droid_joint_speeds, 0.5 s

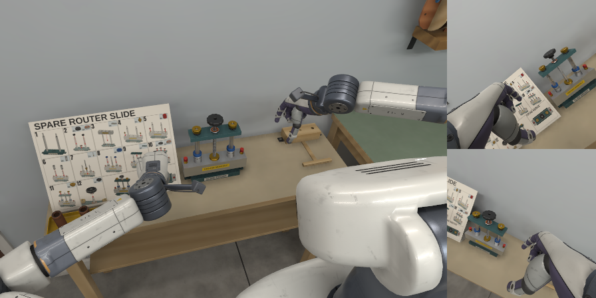R joints 123 49 -119 107 -99 48 -111, 598 -168 296, 2 26 -96, 100 0 2, 51, tips 15 2 124, 15 92 125, 7 43 74, -10 40 66, -22 39 60. L joints 71 61 -78 129 22 -65 74, 564 192 227, 43 -5 -90, -90 9 -43, 46, tips 15 -5 125, 15 -88 125, 6 -43 74, -10 -40 66, -21 -39 59. Torso joints 683. Base. Camera -32 203 890, 69 -21 -70, -26 -97 4

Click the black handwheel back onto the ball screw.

[0.05, 0.15, 0.00, 0.08, 0.11, 0.06, -0.33, 0.47, 0.000, 0.000, 0.000, 0.000, 0.000, 0.000, 0.000, 0.000, 0.000, 0.000, 0.000, 0.000, 0.000, 0.000, 0.000, 0.00, 0.00, 0.00, 0.00, 0.00, 0.00, 0.00, 0.52, 0.000, 0.000, 0.000, 0.000, 0.000, 0.000, 0.000, 0.000, 0.000, 0.000, 0.000, 0.000, 0.000, 0.000, 0.000, -0.001, 0.000, 0.000, 0.000]
